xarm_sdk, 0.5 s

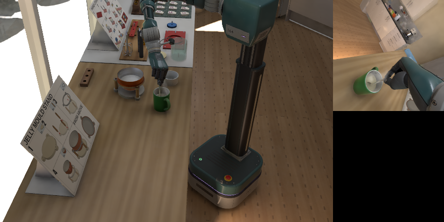R 482 -124 151, 24 9 -97, 29 94 16, 0, tips 16 41 124, 16 53 126, 6 45 62, -10 43 56, -22 42 51. Base. Camera 1513 923 1168, -56 -54 -63, -70 71 2
arm.set_servo_cartesian([481.9, -123.8, 150.9, 170.5, 11.6, 160.7])
arm.set_gripper_position(0)
arm.move_thumb(15.8, 41.5, 124.5)
arm.move_index(16.4, 52.8, 125.9)
arm.move_middle(6.3, 44.7, 62.4)
arm.move_ring(-9.9, 43.1, 55.8)
arm.move_little(-21.9, 42.0, 51.2)
base.move(0.0, 0.0, 0.0)

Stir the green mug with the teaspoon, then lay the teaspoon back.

arm.set_servo_cartesian([468.3, -118.7, 150.8, 170.5, 11.7, 160.7])
arm.set_gripper_position(3)
arm.move_thumb(20.3, 62.5, 115.5)
arm.move_index(21.3, 29.3, 115.1)
arm.move_middle(6.3, 44.8, 62.3)
arm.move_ring(-10.0, 43.3, 55.6)
arm.move_little(-21.5, 42.0, 51.3)
